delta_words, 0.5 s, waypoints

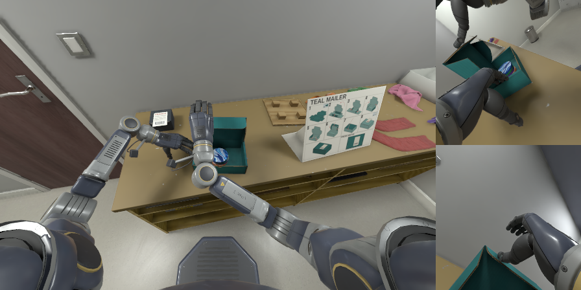R -67 352 428, 1 34 94, -13 -93 34, 58, tips 15 11 125, 21 83 125, 4 84 125, -13 83 122, -28 86 109. L -165 547 383, 27 96 1, -96 27 -1, 96, tips 15 12 123, 21 -102 125, 4 -106 125, -13 -107 121, -28 -105 102. Base. Head -1 51. Camera 1415, 0 78 63, 100 0 0

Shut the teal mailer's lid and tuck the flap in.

R down 2 away 2 tipaway 0 open 6t500494499i500500500m500500500r500500500l500499500 L left 4 down 14 near 1 tipnear 1 tipleft 4 close 10i501511503m500519502r500500500l500500500 B500500500
